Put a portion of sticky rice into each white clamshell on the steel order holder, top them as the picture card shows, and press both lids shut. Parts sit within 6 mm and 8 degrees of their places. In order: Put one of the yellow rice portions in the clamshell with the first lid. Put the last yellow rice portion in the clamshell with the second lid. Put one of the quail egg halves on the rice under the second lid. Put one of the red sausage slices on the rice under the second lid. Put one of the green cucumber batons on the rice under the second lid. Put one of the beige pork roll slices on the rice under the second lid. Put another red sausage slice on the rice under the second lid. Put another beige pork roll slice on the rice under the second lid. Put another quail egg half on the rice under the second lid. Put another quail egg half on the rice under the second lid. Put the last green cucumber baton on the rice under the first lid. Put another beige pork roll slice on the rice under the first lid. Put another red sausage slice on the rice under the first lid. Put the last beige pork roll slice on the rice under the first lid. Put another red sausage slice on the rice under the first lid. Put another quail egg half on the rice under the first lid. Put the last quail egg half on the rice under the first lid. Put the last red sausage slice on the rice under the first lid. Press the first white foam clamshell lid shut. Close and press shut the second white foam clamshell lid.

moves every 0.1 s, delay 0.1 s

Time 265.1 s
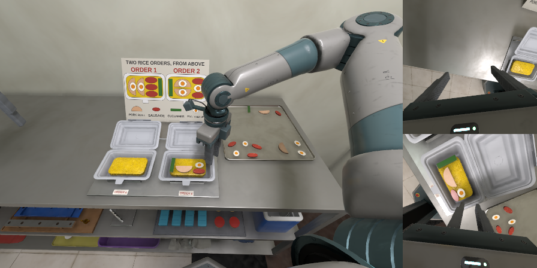C544 R512618338499600500557500582034e593527349 L351579333500600500594500533128e346530250 E481544

R542502509500527499500e541506482
R541503509500527500500e540507480
R541503510500526500500
R541505509500526500500
R541506510500526499500
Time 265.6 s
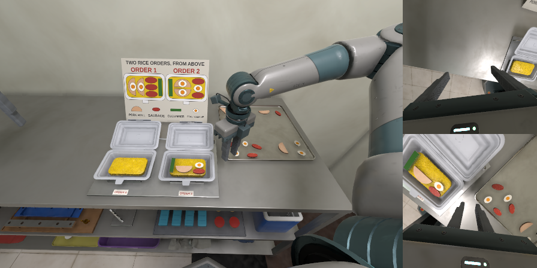C544 R528619343500600500583501556034e610530342 L351579333500600500594500533128e346530250 E481544

R541507509500526499500
R541507509500527499500
R540507509501527500500e533512475
R540508510501527500500
R539510509501525499500
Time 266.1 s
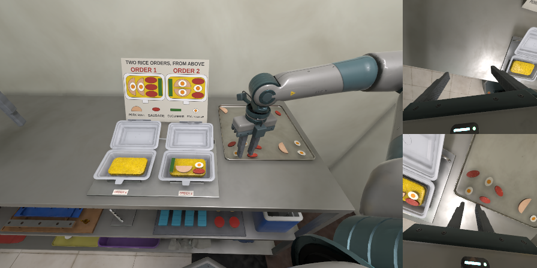C544 R545622347500600500598501520034e628537330 L351579334500600500594500533128e346530250 E481544

R529512506500518499500
R517512503
R507509500
hold
hold
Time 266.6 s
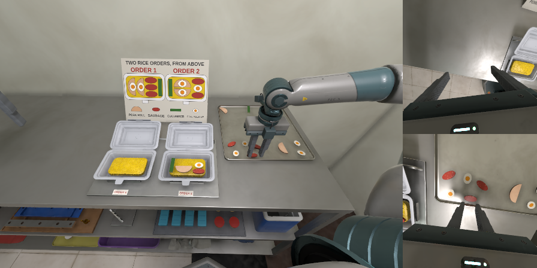C544 R553627349500600500600500501034e633541326 L351579334500600500594500533128e346530251 E481544

hold
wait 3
R499499499
hold
R499499499
hold
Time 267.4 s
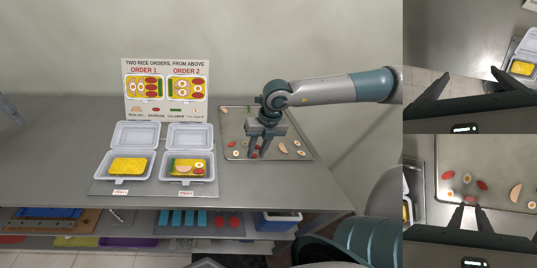C544 R553627349500600500600500500034e633541326 L351579334500600500594500533128e346530251 E481544

hold
R500501503500500500518
R500503506
R499508511
R499512513
R500514511
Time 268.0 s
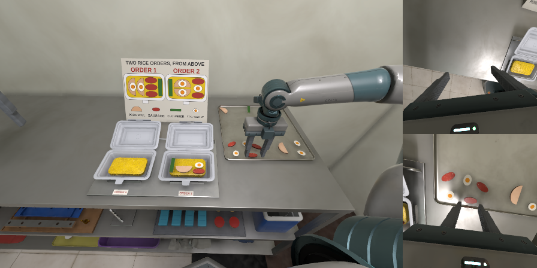C544 R553629352500600500600500501052e632541328 L351579334500600500594500533128e346530251 E481544

R500513506
hold
hold
hold
hold
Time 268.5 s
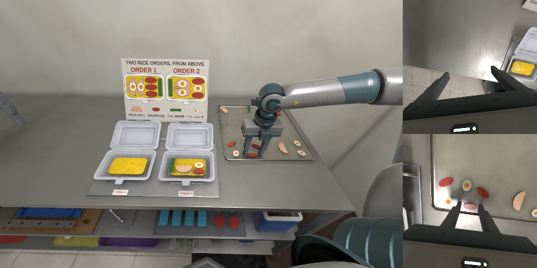C544 R553633354500600500600500500052e631542329 L351579334500600500594500533128e346530250 E481544

R500500499501500501497
R500500499500500501496
hold
R500499499500500500497
hold
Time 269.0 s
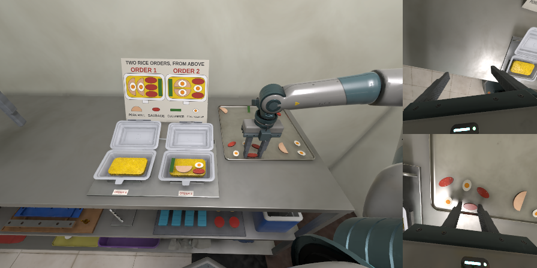C544 R553633354500600500600500501048e631543328 L351579334500600500594500533128e346530250 E481544

R500499499500500500497
hold
hold
hold
hold
R500492499
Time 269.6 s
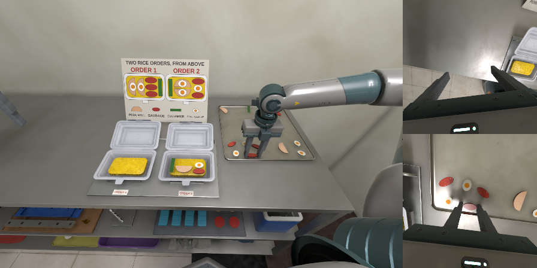C544 R553633354500600500600500500043e631543328 L351579334500600500594500533128e346530250 E481544

R497484499
R484475496e487484509
R469469492e473477519
R451469488e458472530
R439472485500501499500e446471537
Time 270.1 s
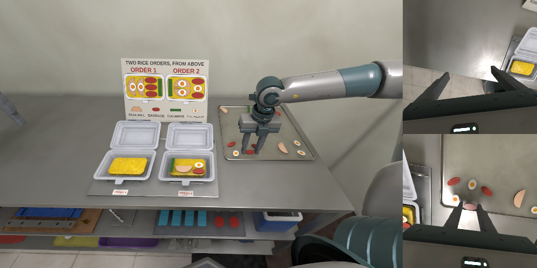C544 R547625353500600500600500501043e628539330 L351579334500600500594500533128e345530251 E481544

R432477483e438471539
R428481482500501500500e431474538
R427487482e428477535
R427492482500501501500
R429497482
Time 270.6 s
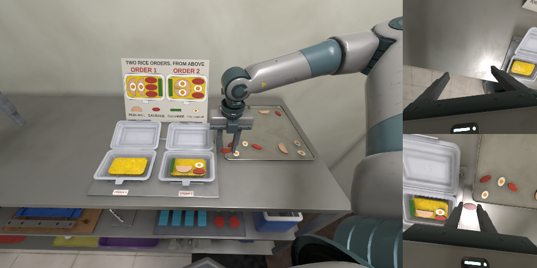C544 R518617346501600500600499499043e599526347 L351579333500600500594500533128e346530250 E481544

R435501483
R451507486
R468510491
R484509495
hold
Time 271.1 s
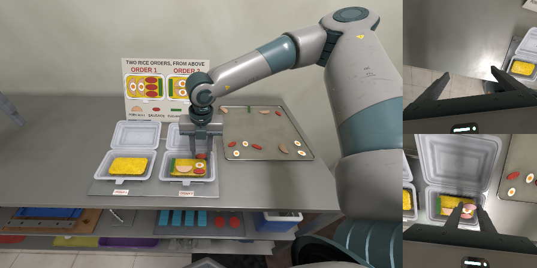C544 R499620341501600500600499499043e579526353 L352579333500600500594500533128e346530250 E481544

hold
hold
hold
hold
R501499499
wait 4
R502499500
hold
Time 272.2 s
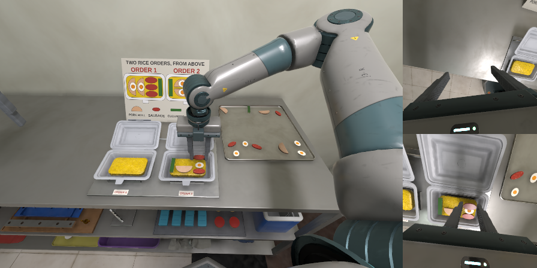C544 R498620341500600500600500499043e578526353 L352579333500600500594500533128e346530250 E481544

hold
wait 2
R501502499
R501504499
R501509499
R501512499e495504502
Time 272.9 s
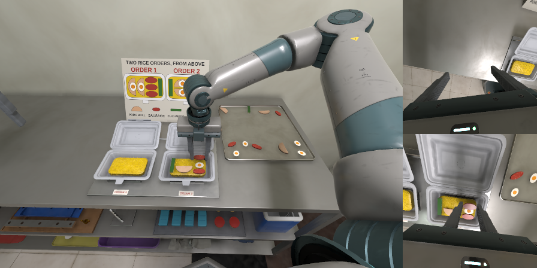C544 R499621341500600500600500499043e579527354 L352579333500600500594500533128e346530250 E481544

R501512499e495505502
R501510500e496505502
hold
hold
hold
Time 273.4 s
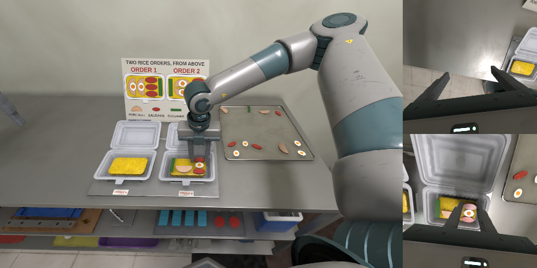C544 R499625341500600500600500499043e578528354 L352579333500600500594500533128e346530250 E481544

R501500499
hold
hold
R501499499500500500507
hold
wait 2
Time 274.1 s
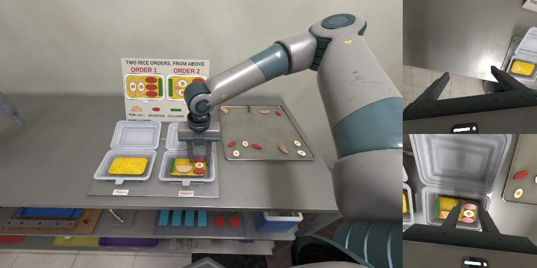C544 R499625341500600500600500499050e577528354 L352579333500600500594500533128e346530250 E481544

R501496500
R501489500
R505480508500499500500
R513471521500497500500
R522467537500494500500
R529468549500492500500
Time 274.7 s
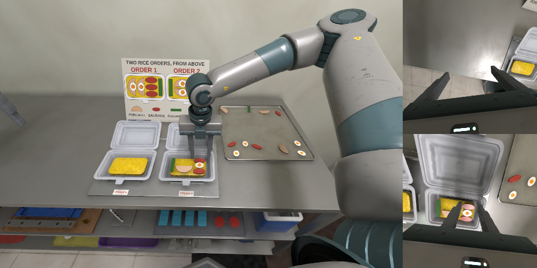C544 R501618347500600500600500501050e583525352 L352579333500600500594500533128e346530250 E481544

R534471557500490500500
R536474561500490500500
R538478564501489500500e528502490
R540485564501489500500
R543492564501489500500
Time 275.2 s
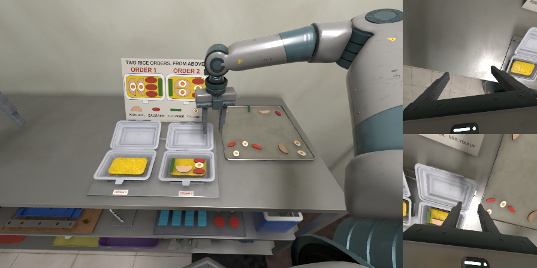C544 R513609368500600500599500514050e594526349 L351579333500600500594500533128e346530250 E481544

R544498564501489500500
R544503564501489500500
R542506565501489500500
R536510567501490499500e491514508
R528516569501490499500e479515513
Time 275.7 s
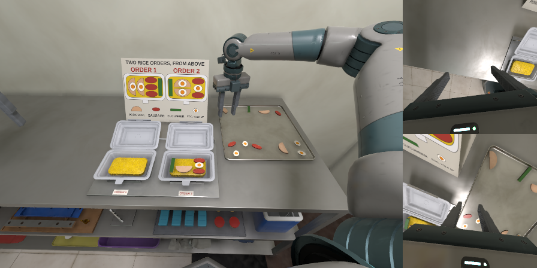C544 R529608393499600499596501528050e601530347 L351579333500600500594500533128e346530250 E481544

R518521570501489499500
R508527570501489500500
R500530568502489500500
R496531565502490500500
R494530557502491499500
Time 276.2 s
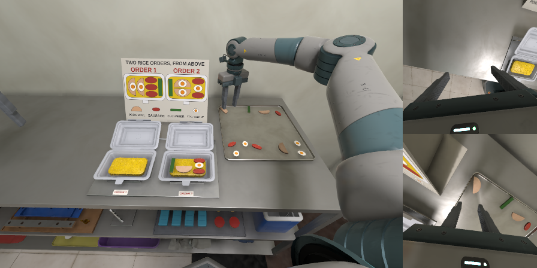C544 R534619423499600499590501543050e584541355 L351579333500600500594500533128e346530250 E481544

R495527538
R497522519
hold
R500507501
hold
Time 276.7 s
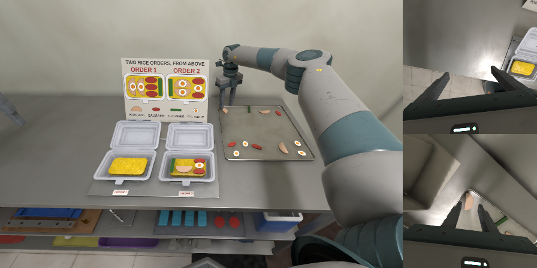C544 R534627433500600500588500548050e573548358 L352579333500600500594500533128e346530250 E481544

hold
hold
R500499499
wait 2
R500498498
hold
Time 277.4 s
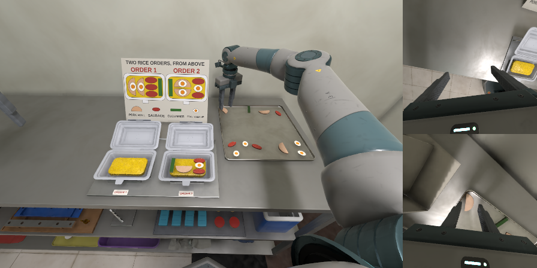C544 R533627433500600500588500548050e573548358 L352579333500600500594500533128e346530250 E481544

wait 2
R501501499500499500482
R501505498
R500510498
R500514498
R501514498
